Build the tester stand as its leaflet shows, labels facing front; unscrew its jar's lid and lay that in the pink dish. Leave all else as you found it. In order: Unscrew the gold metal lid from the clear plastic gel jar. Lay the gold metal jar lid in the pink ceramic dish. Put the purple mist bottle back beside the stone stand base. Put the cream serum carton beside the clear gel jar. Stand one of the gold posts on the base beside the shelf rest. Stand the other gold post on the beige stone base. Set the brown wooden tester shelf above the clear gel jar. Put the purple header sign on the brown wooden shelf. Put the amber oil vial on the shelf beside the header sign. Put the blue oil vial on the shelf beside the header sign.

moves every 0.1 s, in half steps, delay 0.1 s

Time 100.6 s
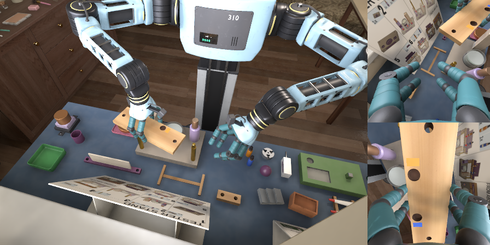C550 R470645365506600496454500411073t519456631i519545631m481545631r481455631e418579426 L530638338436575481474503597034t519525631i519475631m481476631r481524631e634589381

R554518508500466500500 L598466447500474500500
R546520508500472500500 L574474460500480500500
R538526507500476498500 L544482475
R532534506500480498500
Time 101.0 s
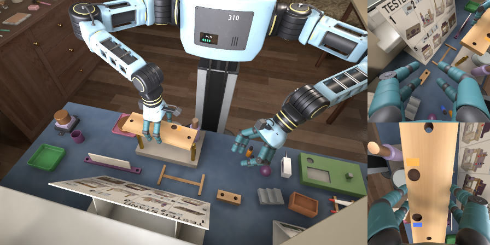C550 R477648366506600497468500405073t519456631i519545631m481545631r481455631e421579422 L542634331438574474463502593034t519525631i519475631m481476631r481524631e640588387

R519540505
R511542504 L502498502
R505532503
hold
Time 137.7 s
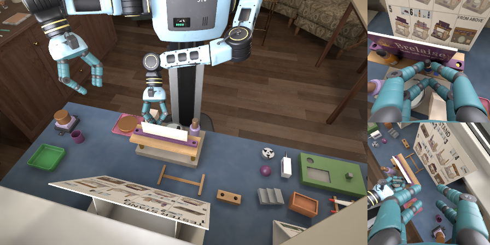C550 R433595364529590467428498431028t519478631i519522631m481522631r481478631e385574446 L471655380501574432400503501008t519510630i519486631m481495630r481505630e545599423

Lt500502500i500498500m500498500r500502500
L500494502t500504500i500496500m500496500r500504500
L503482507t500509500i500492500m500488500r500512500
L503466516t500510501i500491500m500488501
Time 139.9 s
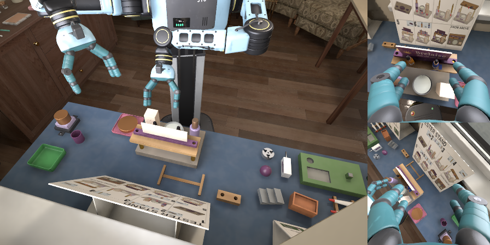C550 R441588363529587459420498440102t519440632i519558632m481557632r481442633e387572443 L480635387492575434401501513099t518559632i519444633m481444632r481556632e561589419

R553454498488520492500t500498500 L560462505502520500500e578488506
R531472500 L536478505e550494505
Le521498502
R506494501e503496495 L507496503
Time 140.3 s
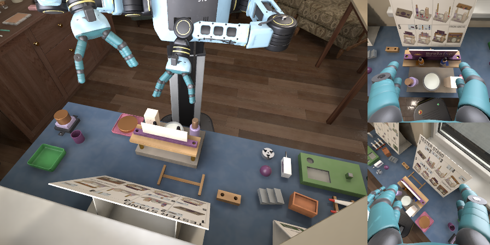C550 R450580362527583450413498450112t519433631i519566631m481566631r481434631e389568441 L490628388484575436403501525112t518566631i519434631m481435631r481566631e575587420

hold
hold
hold
hold
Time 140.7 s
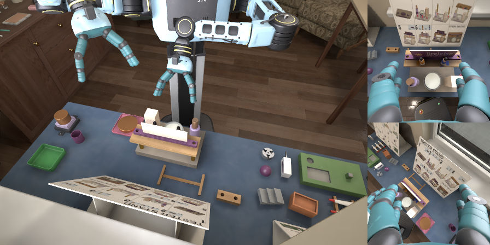C550 R451580362527582450413499451112t519433631i519566631m481566631r481434631e389568441 L491628388484576437403501526112t518566631i519434631m481435631r481566631e576586420

hold
hold
hold
L502498502
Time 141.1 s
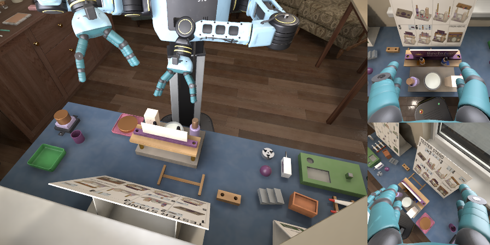C550 R451580362527582450413499451112t519433631i519566631m481566631r481434631e389568441 L491628388484576437403501526112t518566631i519434631m481435631r481566631e576586420

hold
hold
hold
hold
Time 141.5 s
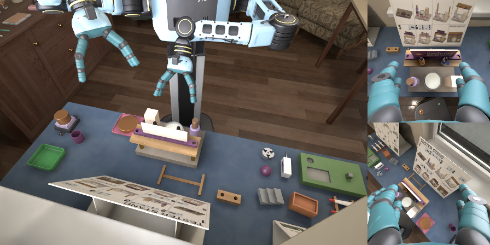C550 R451580362527582450413499451112t519433631i519566631m481566631r481434631e389568441 L491628388484576437403501526112t518566631i519434631m481435631r481566631e576586420

done
